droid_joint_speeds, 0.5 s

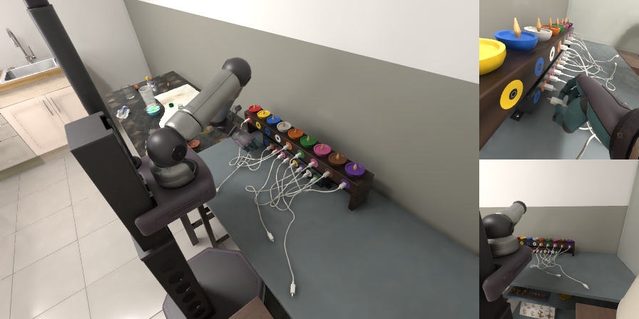R joints -17 75 37 93 89 -90 22, 487 175 35, 50 -15 -85, -1 -99 17, 1, tips 17 35 106, 18 58 109, 7 45 63, -10 42 56, -22 42 51. Torso joints 777. Base. Camera -40 -634 801, 35 67 -65, 82 -55 -13

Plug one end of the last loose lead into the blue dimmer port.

[0.01, 0.01, -0.01, -0.03, -0.01, 0.02, -0.05, 1.00, 0.000, 0.000, 0.000, 0.000, 0.000, 0.000, 0.000, 0.000, 0.000, 0.000, 0.000, 0.000, 0.000, 0.000, 0.000, 0.000, 0.000, 0.000, 0.000]
